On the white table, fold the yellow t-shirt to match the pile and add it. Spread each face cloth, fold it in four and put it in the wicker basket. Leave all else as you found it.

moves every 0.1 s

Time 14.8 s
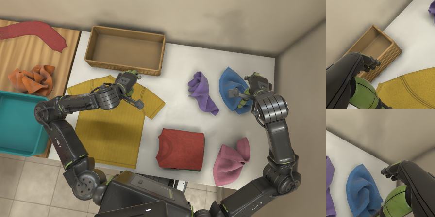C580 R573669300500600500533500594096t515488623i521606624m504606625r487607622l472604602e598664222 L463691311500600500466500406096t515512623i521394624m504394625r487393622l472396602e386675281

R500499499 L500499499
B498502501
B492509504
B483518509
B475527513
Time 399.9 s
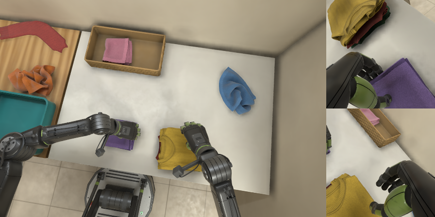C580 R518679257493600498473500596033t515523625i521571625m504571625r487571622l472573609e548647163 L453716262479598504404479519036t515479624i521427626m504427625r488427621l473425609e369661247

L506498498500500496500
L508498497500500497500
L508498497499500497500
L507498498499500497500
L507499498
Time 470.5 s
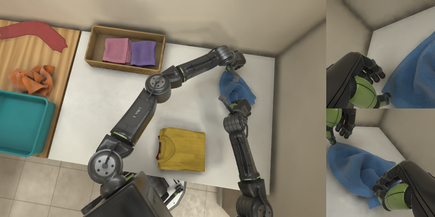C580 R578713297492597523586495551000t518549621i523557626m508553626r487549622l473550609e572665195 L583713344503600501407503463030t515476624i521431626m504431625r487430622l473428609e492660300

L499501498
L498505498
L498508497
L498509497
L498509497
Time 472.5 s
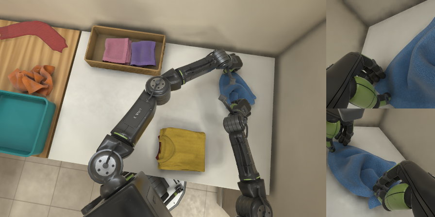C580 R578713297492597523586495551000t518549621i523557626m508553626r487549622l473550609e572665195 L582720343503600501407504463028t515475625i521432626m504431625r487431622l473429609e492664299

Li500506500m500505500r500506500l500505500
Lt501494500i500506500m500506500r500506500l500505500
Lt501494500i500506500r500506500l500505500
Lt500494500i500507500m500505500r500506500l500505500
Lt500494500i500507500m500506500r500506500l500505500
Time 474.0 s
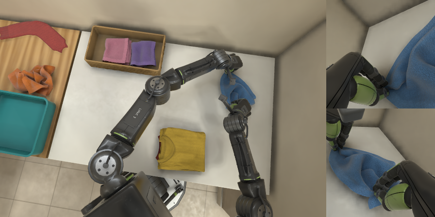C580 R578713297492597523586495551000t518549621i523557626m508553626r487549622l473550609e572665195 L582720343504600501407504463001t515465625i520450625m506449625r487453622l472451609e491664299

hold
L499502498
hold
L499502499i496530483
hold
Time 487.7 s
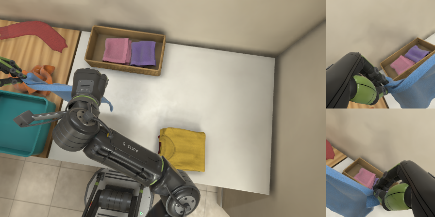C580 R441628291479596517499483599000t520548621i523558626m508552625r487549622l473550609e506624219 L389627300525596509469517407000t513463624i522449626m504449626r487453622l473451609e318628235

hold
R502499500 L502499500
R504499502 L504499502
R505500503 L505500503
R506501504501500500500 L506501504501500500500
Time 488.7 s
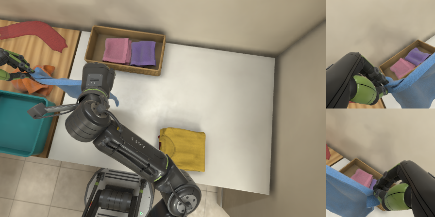C580 R446629297479596518499481598000t520549621i523558626m508552625r487549622l473550609e507626219 L393628305526596510468519407000t513463624i522449626m504449626r487453622l473451609e323629238

R511503510501500500500 L510503510501500500500
R511504510 L511504511
R512505511501500500500 L511505512501500499500
R513506512501500500500 L512506513
R513507513502500500500 L512507513502500500500
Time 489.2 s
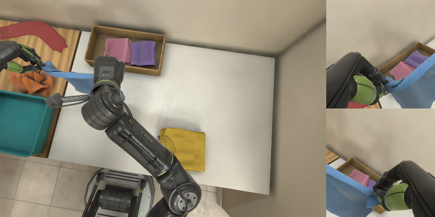C580 R451632303479596519499480598000t520549621i523558626m508552625r487549622l473550609e508628220 L399631312526596511468520407000t513463624i522449626m504449626r487453622l473451609e329630241

R513508514 L513508514
R514509515 L513509515
R514511516501500499500 L513510516501500499500
R513512516 L513511516
R512513515 L512512516502500499500
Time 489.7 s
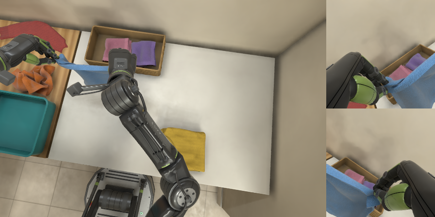C580 R458638312480596521499478598000t520549621i523558626m508552625r487549622l473550609e507632221 L406637321527595513468521408000t513463624i522449626m504449626r487453622l473451609e337632244

R512513514502500500500 L511513515
R511514513502500499500 L511514514
R510514513 L510515513502500500500
R508517512502500499500 L508516512e511505503
R506518511503501499500 L506518511502500499500
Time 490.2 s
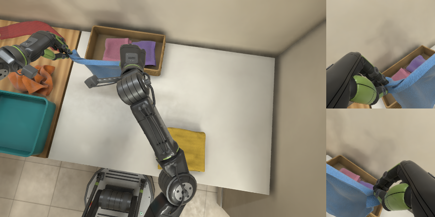C580 R464647321481595523499476597000t520549621i523558627m508552625r487549622l473550609e506637222 L412646330527595515468524408000t513463624i522449626m504449626r487453622l473451609e344635247

R506520509e500509500 L505519510502500499500
R504520507502500499500 L505521508502500499500
R503519501503500499500 L503519503503500499500
R500517495503500499500 L501517497503500499500
R498514487504500500500 L498515488503500499500
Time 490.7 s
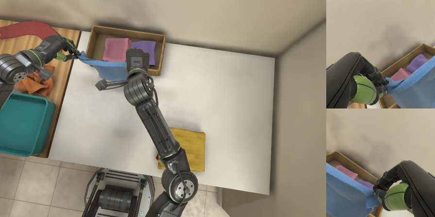C580 R466658324482594528499472596000t520549621i523558627m508552625r487549622l473550609e509643221 L414657333529594519468528409000t513463624i522449626m504449626r487453622l473451609e344641247

R497513481504500500500 L496513482504500499500
R496513476503500500500 L496512477504500499500
R495513474502500500500 L496513474503500498500
R496514475502500500500 L496513474e477509491
R496514478e513507489 L496513476
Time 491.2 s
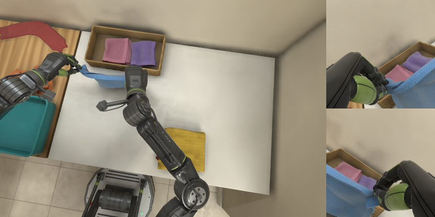C580 R464665312482592534499466594000t520549621i523558627m508552625r487549622l473550609e519650214 L412664322531592525469534411000t513462624i522449626m504448626r487453622l473451609e331648243

R496513480 L496513478
R496513480499500500500 L496514480
R497514480 L496513480
R497513480498500500500 L497513480499501501500
R497513480 L497513480
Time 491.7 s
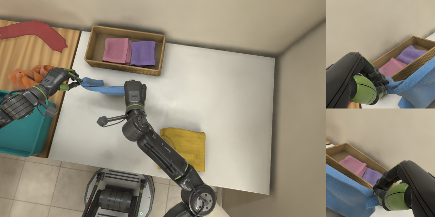C580 R462673302482593533499467594000t520549621i523558627m508552625r487549622l473550609e524654208 L410672312530592524469534411000t513462624i522449626m504448626r487453622l473451609e323652239

R497513481 L497514480498500500500
R497514481498500500500 L496514480498500500500
R497514481 L497514481498500501500
R497515481 L497514481
R496515481498499500500 L497514481
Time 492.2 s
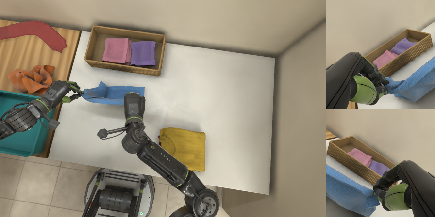C580 R460681292482593531499469595000t520549621i523558627m508552625r487549622l473550609e528658204 L409680302529593522469531410000t513462624i522449626m504449626r487453622l473451609e318657236

R497515482 L497514482498501500500
R497515483498500500500 L497515482
R497516482 L497516482498500501500e493504494
R497516482498500499500 L497516482e493504494
R497516483 L497515482499500501500
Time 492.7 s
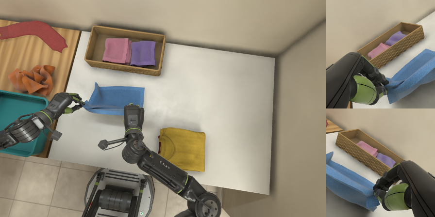C580 R459689283482594528499471596000t520549621i523558627m508552625r487549622l473550609e530662200 L407688293529594519468528410000t513462624i522449626m504449626r487453622l473451609e314660232

R497516483498500500500 L497517482498500501500
R497516482498500500500 L497516482498500500500
R497516482498500500500 L497515482498500500500
R497515482498500500500e503503494 L497515482498500501500
R497515482498500500500 L497515482498500501500
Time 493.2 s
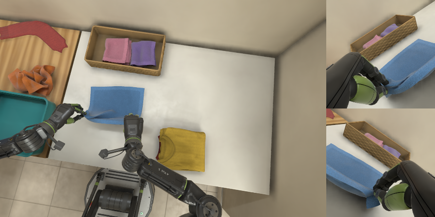C580 R458698274482595525499475597000t520549621i523558627m508552625r487549622l473550609e532666196 L406697284528595516468525409000t513463624i522449626m504449626r487453622l473451609e311664228

R497514482498500500500 L497514481498500501500
R497514481498500500500 L497514481498500501500
R497513481498500500500 L497513481
R497512483498500500500 L497512482498500500500
R497512484497500500500 L497512483497501501500
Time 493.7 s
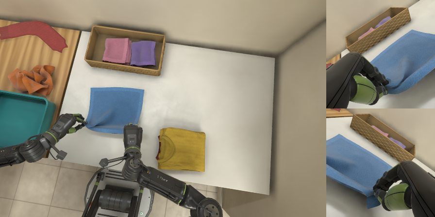C580 R456707264482596521499478598000t519549621i523558627m508552625r487549622l473550609e533669192 L404706273527596513468521408000t513463624i522449626m504449626r487453622l473451609e308667225

R498511485497500500500 L498511485
R498510486497500500500 L498510487498500501500e498502497
R498510487497500500500 L498509487497500501500e498500498
R498509489496499500500 L498509488496500501500e499500499
R498508490495499499500 L498508489495500502500
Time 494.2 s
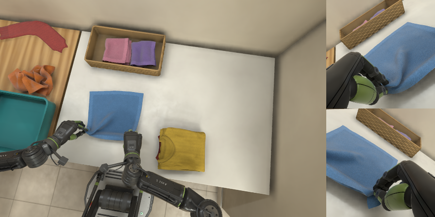C580 R455713257482597515499484599000t519549621i523558627m508552625r487549622l473550609e533672190 L403712266525597508467516407000t513462624i522449626m504449626r487453622l473451609e307669223

R498508492495500499500 L499508492495500502500
R498507494496500500500 L500507495496500501500
R499507497497500500500 L500507497497500501500
R500507498 L500507498
R500506499499500500500 L500506499
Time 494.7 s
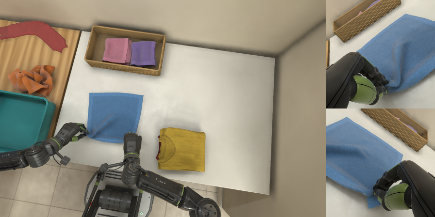C580 R454718254483598509499491600000t519549621i523558626m508552625r487549622l473550609e532673190 L402717264523597501467509406000t513462624i522449626m504449626r487453622l473451609e308670223

R500504499 L500504499
R500502499 L500502499
L500500499499500500500
hold
hold
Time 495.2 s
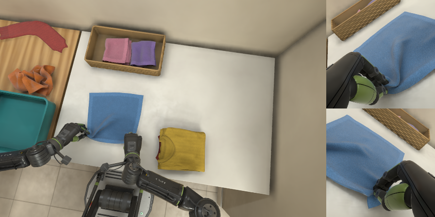C580 R454719254483598508499491600000t519549621i523558626m508552625r487549622l473550609e532673190 L402718263523597500467508406000t513462624i522449626m504449626r487453622l473451609e308670223

hold
hold
R500499500 L499499500
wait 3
Rt502531478i496473486m497490493r500502500l499502500 L499499499
R500499499500500499500t499511493i498489494m497500497r500510501l499506500
